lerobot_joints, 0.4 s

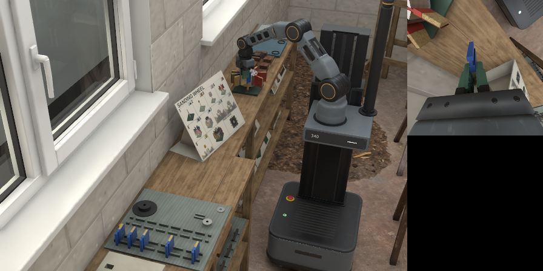R joints 114 39 82 0 58 -77, -158 -487 181, 0 0 -100, 60 80 0, 9. Torso joints 489. Base. Camera 2395 157 1437, -80 -27 -53, -32 95 0
{"j1.pos": 114.1, "j2.pos": 39.3, "j3.pos": 82.0, "j4.pos": -0.2, "j5.pos": 58.5, "j6.pos": -77.1, "grip.pos": 10, "t1.pos": 489.2, "forward.pos": 0.0, "left.pos": 0.0, "turn_left.pos": 0.0}

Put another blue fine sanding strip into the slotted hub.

{"j1.pos": 121.0, "j2.pos": 56.5, "j3.pos": 52.3, "j4.pos": -0.4, "j5.pos": 70.7, "j6.pos": -104.3, "grip.pos": 0, "t1.pos": 489.3, "forward.pos": -0.1, "left.pos": 0.0, "turn_left.pos": 0.0}
